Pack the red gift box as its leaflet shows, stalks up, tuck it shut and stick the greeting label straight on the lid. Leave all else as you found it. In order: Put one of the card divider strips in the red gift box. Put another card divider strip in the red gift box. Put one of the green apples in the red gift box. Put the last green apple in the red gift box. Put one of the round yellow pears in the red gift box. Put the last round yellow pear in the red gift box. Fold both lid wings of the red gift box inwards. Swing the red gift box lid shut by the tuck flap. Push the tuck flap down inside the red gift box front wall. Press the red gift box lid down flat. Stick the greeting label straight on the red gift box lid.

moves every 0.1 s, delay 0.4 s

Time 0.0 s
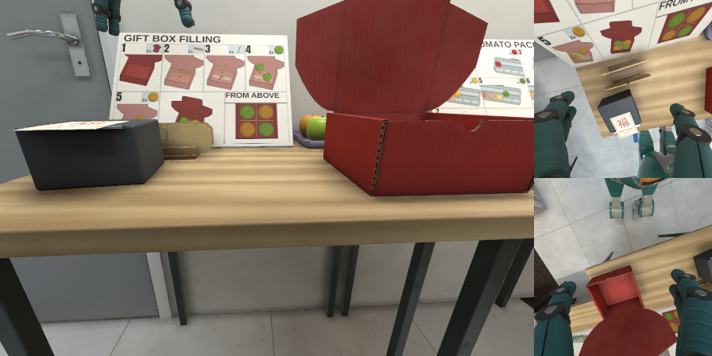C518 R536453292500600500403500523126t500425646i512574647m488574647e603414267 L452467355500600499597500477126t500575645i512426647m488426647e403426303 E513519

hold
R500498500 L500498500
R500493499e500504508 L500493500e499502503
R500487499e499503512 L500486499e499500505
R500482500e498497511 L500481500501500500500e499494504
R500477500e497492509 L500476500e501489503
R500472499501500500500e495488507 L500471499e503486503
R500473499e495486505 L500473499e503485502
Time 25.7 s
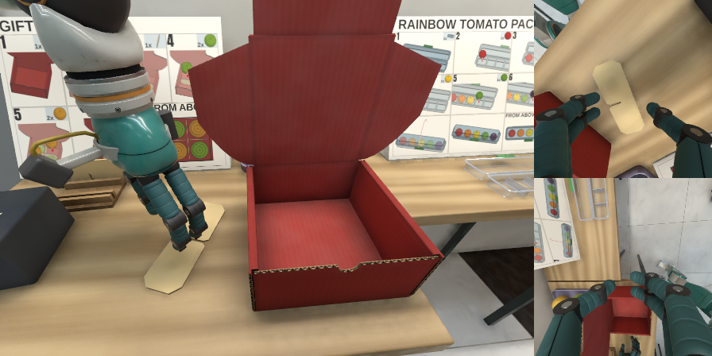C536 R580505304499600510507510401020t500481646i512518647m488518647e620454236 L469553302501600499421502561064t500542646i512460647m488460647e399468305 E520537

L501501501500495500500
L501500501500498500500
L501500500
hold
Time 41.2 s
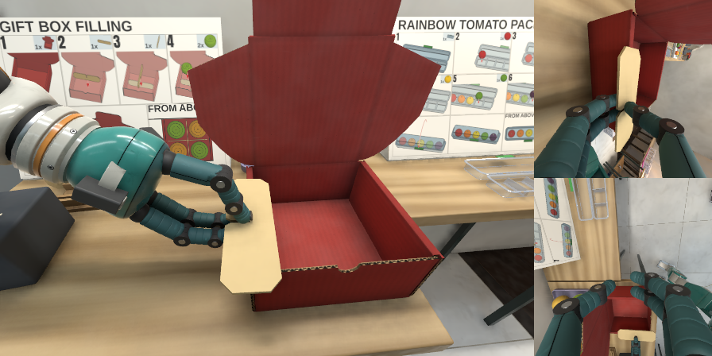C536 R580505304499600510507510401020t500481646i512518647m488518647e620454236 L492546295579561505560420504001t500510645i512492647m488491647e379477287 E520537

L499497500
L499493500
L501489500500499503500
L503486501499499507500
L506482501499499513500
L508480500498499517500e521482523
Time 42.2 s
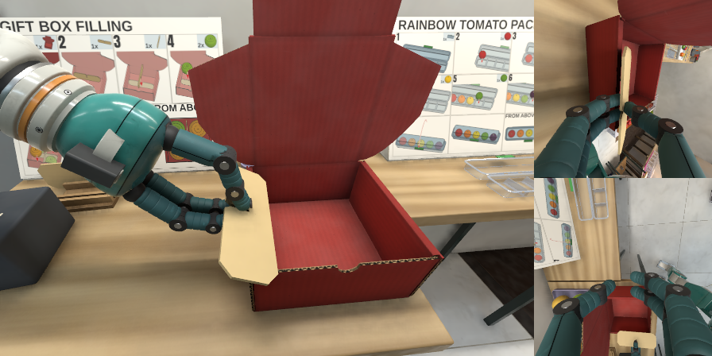C536 R580505304499600510507510401020t500481646i512518647m488518647e620454236 L492541295575566506566425506000t500508645i512493646m488493646e381472290 E520537

L516495500498498520500
L516496501498498519500
L514497501498495517500m500506497
L512498502497491514500
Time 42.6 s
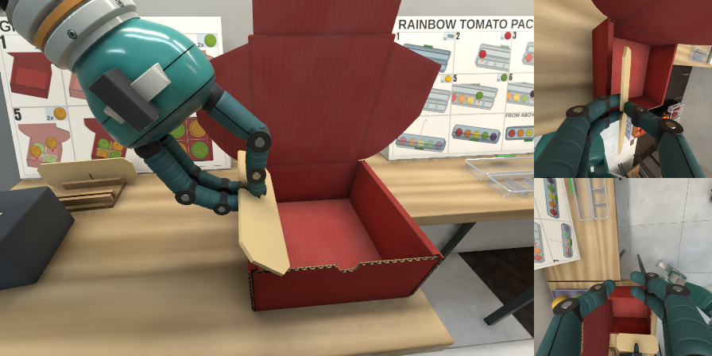C536 R580505304499600510507510401020t500481646i512518647m488518647e620453236 L497534295551586505585449510000t500508645i512493646m488493646e395468302 E520537

L510498502497487508500
L509499502497483504500
L508499502498481502500e515499502
L508500502498481502500e514498502
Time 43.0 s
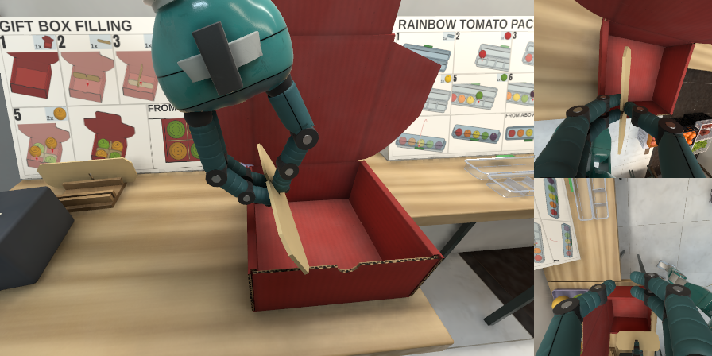C536 R580505304499600510507510401020t500481646i512518647m488518647e620453236 L503532295526597504595474516000t500508645i512493646m488493645e417467313 E520537

L508500502498481502500
L508501502497481502500
L508500503497481502500
L508500503497481502500
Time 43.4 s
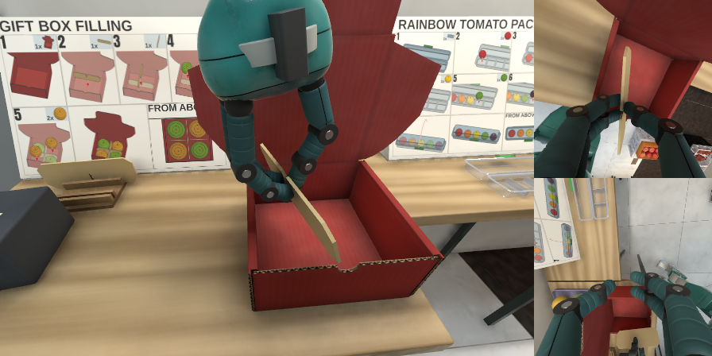C536 R580505304499600510507510401020t500481646i512518647m488518647e620454236 L507532295516599504591483539000t500508645i512493646m488493645e427467315 E520537

L508500504497481502500
L508500503497481502500
L508501503498481502500
L508501503498481502500
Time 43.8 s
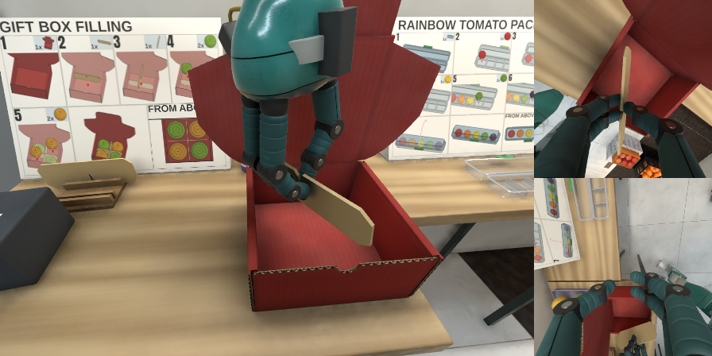C536 R580505304499600510507510401020t500481646i512518647m488518647e620454236 L510532296512599504576488563000t500508645i512493646m488493645e432468315 E520537

L508500504497481502500
L508500504497481502500
L506501504498481503500
L506501504498481502500
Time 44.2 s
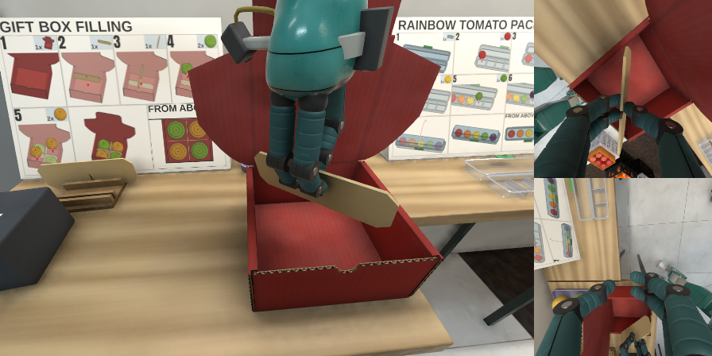C536 R580505304499600510507510401020t500481646i512518647m488518647e620454236 L514532298508600503556493583000t500508645i512493646m488493645e437469316 E520537

L505502506497481502500
L504502507497482502500
L503502507497483502500
L502502506498484502500
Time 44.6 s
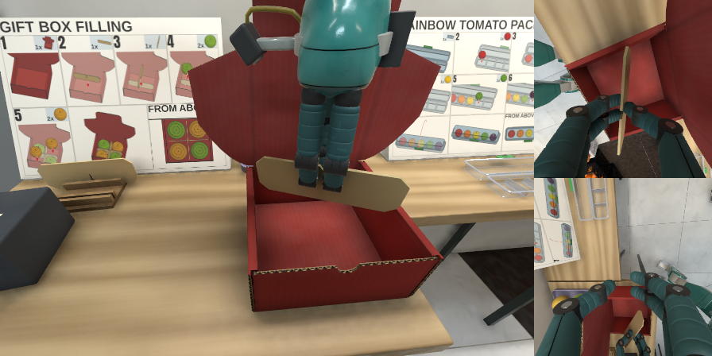C536 R580505304499600510507510401020t500481646i512518647m488518647e620454236 L517532299504600501530498595000t500508645i512493646m488493645e442470316 E520537

L501502504499489501500
L501501502500495500500
L501500501500498500500
hold
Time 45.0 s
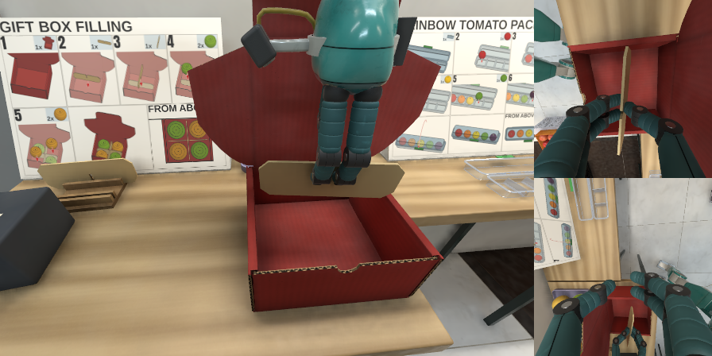C536 R580505304499600510507510401020t500481646i512518647m488518647e620454236 L518533302501600497503503600000t500508645i512493646m488493645e444472315 E520537

L500500500
Lm500506498
L500501500499500500500
L499507500493499499500
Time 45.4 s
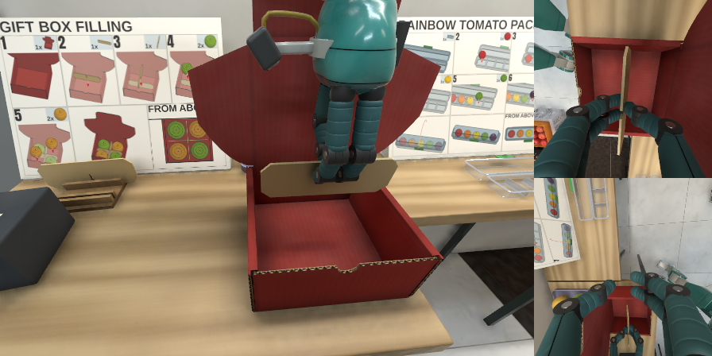C536 R580505304499600510507510401020t500481646i512518647m488518647e620454236 L519534303500600496492504600000t500508645i512493646m488493645e445472315 E520537

L499515500488498499500
L498523500490499499500e496514498
L500526500495500500500
L500529499
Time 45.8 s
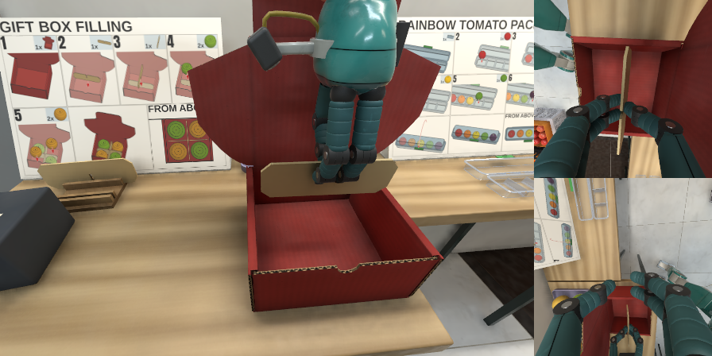C536 R580505304499600510507510401020t500481646i512518647m488518647e620454236 L519534303500600495492505600000t500508645i512493646m488492645e445472315 E520537

L500530499
L500525500
L500519500500500499500
L500514501
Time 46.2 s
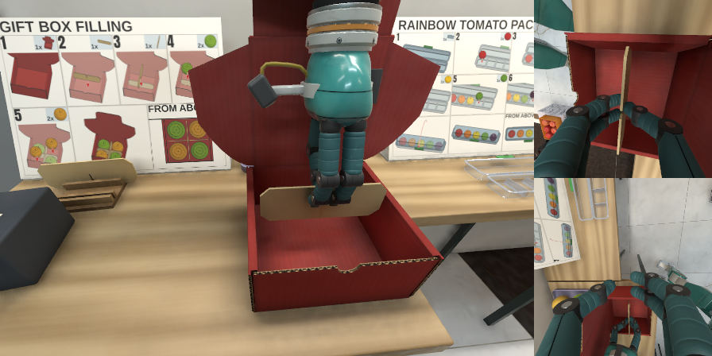C536 R580505304499600510507510401020t500481646i512518647m488518647e620454236 L519544303501598483491517598000t500508645i512493646m488492646e444478314 E520537

L500510500
L500505500
L500502500
hold
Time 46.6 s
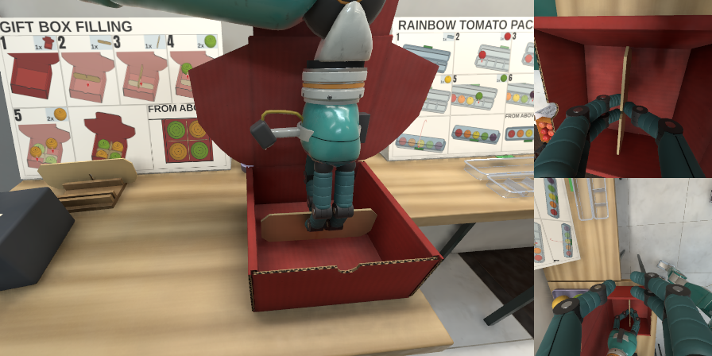C536 R580505304499600510507510401020t500481646i512518647m488518647e620454236 L518554302501598482491518598000t500508645i512493646m488492646e444484313 E520537

hold
hold
Lt500494497i500504498m500503499
Lt500501500i500501500m500501500
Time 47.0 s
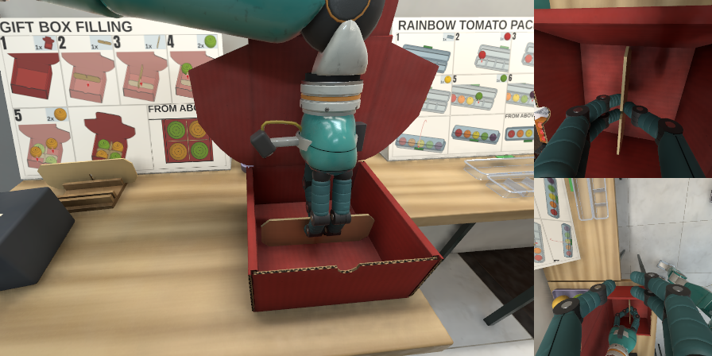C536 R580505304499600510507510401020t500481646i512518647m488518647e620454236 L518556302501598483491517598000t500508645i512493646m488492646e444485313 E520537

Lt500502500i500498500m500498500
Lt500503500i500497500m500497500
Lt500503500i500496500m500496500
Lt500508500i500491500m500492500
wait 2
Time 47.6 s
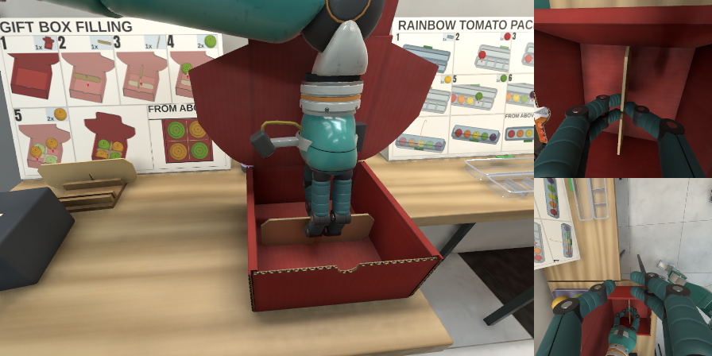C536 R580505304499600510507510401020t500481646i512518647m488518647e620454236 L518556302501598483491517598002t500510645i512492646m488491646e444485313 E520537

Lm500497501
hold
L500496500
L500488500
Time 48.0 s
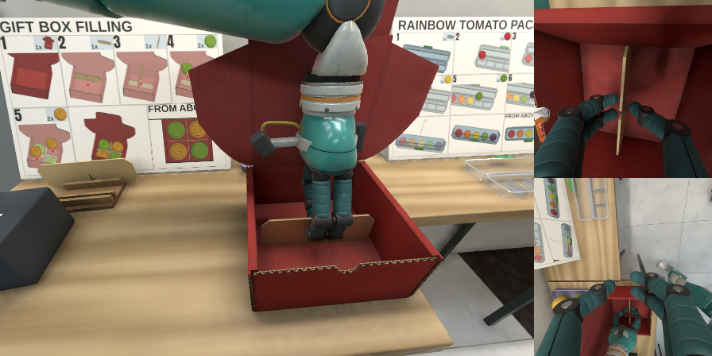C536 R580505304499600510507510401020t500481646i512518647m488518647e620454236 L518556302501598483491517598016t500517645i512484646m488484646e444485313 E520537

L500482500
L500481500501500500500
L499475498505500501500
L497465496510501501500
L485466496510501501500
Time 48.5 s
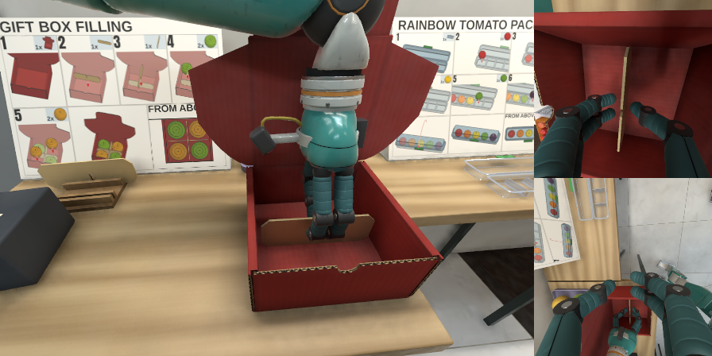C536 R580505304499600510507510401020t500481646i512518647m488518647e620454236 L518554302501598483491517598019t500518645i512483646m488482647e444484313 E520537

L465477497506500501500
L450489498502499501500
L444495498500499500500
L444498498499499500500
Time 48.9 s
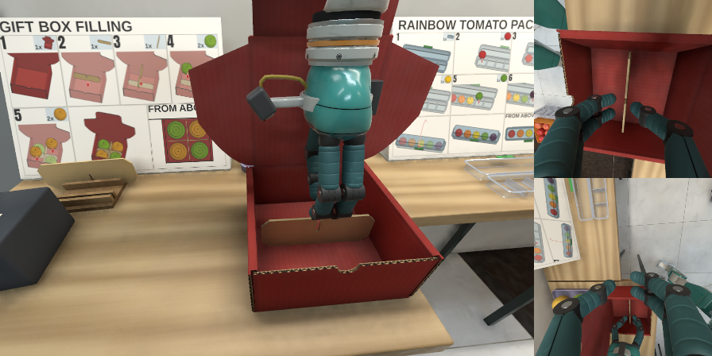C536 R580505304499600510507510401020t500481646i512518647m488518647e620454236 L518542302501600490491510599019t500519645i512483646m488482647e444477315 E520537

L444499498
L443500499500499501500e444484480
L443500501500498500500
L444501506
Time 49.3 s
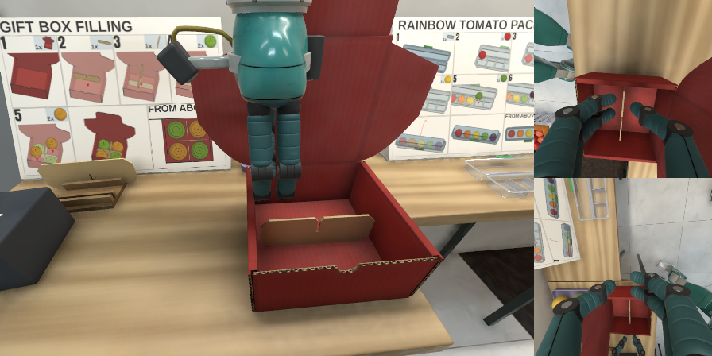C536 R580505304499600510507510401020t500481646i512518647m488518647e620454236 L499535301501600497491503600019t500519645i512483646m488482647e426471314 E520537

L446503513
L450504522500499501500
L454506530500498501500
L457507536
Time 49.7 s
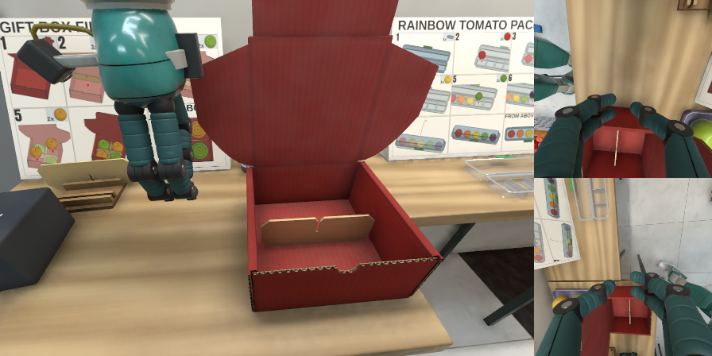C536 R580505304499600510507510401020t500481646i512518647m488518647e620454236 L475535301501600497489503599019t500519645i512483646m488482647e401465306 E520537

L459508539500499500500
L460508540500499500500
L460508540
L464507535501499500500e497496496
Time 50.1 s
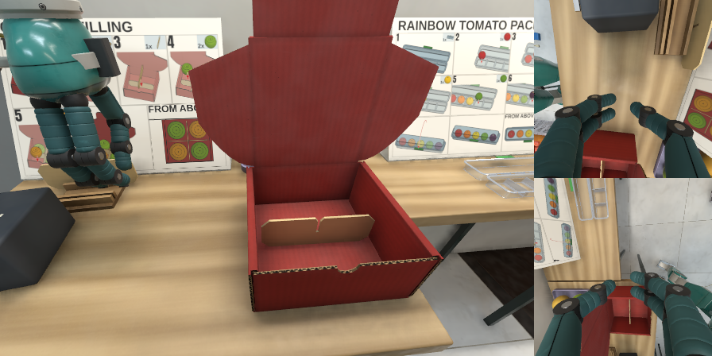C536 R580505304499600510507510401020t500481646i512518647m488518647e620454236 L453537310500600496487504599019t500519645i512483646m488482647e384458293 E520537

L471506528
L480503519501499501500
L489501510
L496501504
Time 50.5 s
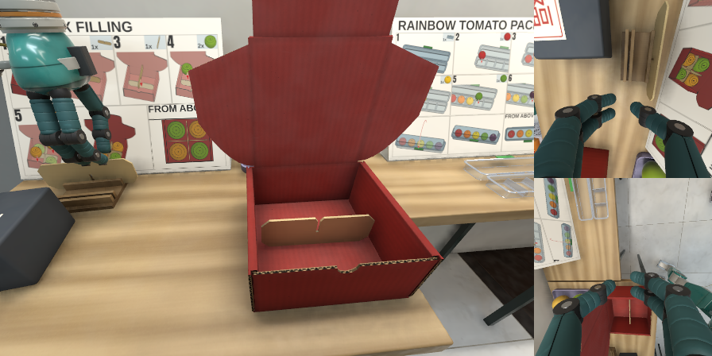C536 R580505304499600510507510401020t500481646i512518647m488518647e620454236 L435540326501600495486505599019t500519645i512483646m488482647e379456287 E520537

hold
hold
hold
L500510501
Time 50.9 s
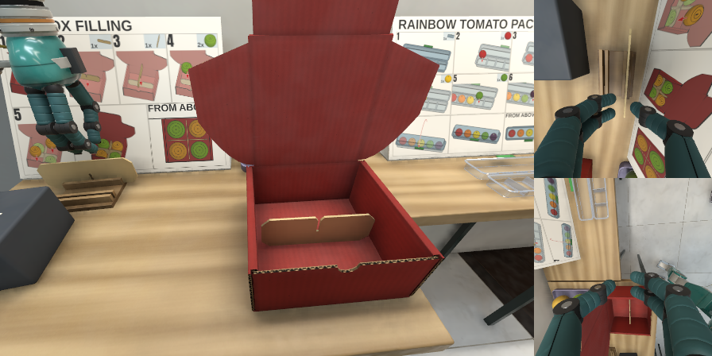C536 R580504304499600510507510401020t500481646i512518647m488518647e620453236 L426541335500600496484504599019t500519645i512483646m488482647e378455287 E520537

L501519502
L501521501
L501518501
L500516500
L500515500
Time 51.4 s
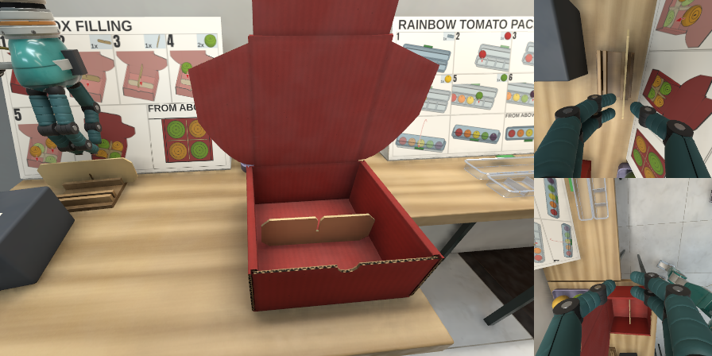C536 R580505304499600510507510401020t500481646i512518647m488518647e620454236 L426543336500600496484504599019t500519645i512483646m488482647e379456288 E520537

L500509500
L500503500
hold
hold
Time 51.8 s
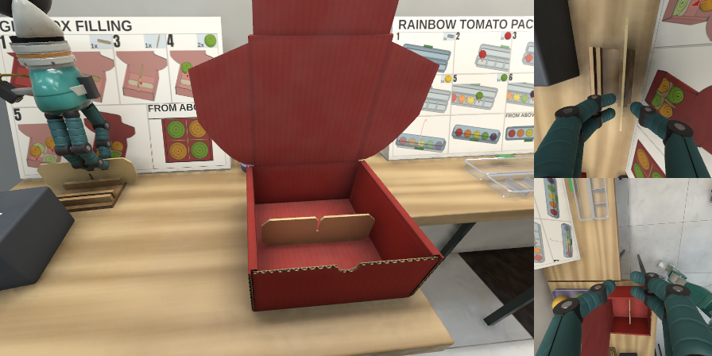C536 R580505304499600510507510401020t500481646i512518647m488518647e620454236 L426551336500600496484504599019t500519645i512483646m488482647e380460290 E520537

Lt500496500i500504500m500505500
hold
Lm500505500
Lt500496501i500504501m500505500
Lt500496501i500504501m500505500
Lt500496500i500504500m500505500
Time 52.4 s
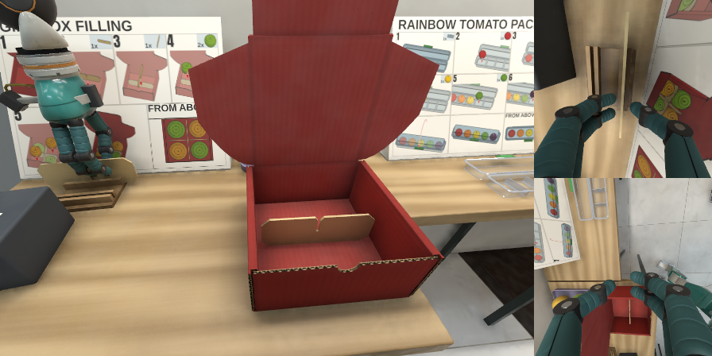C536 R580505304499600510507510401020t500481646i512518647m488518647e620454236 L426554336500600496484504599018t500518645i512483646m488483647e380462290 E520537

Lt500494500i500506500m500505500
Lt500494500i500506500m500505500
L500496500i500505500
L500489500t500497498i500502498m500503498
